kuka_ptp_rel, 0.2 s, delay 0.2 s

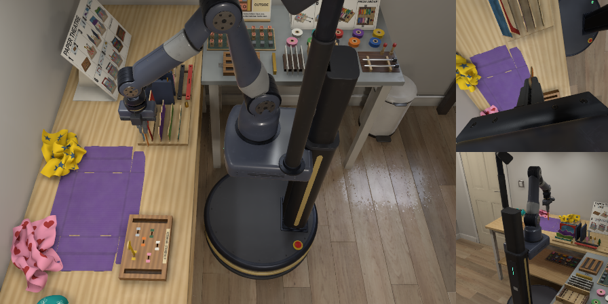R joints -15 25 97 0 57 -78, 443 104 246, 1 0 -100, -100 -6 -1, 3. Torso joints 579. Base. Camera 104 876 1293, 4 -56 -83, -100 -7 0

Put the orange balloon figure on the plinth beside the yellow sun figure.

PTP_REL {A1 -6.86, A2 4.05, A3 -3.61, A4 -0.06, A5 -0.39, A6 7.37}
GRIP(0.3)
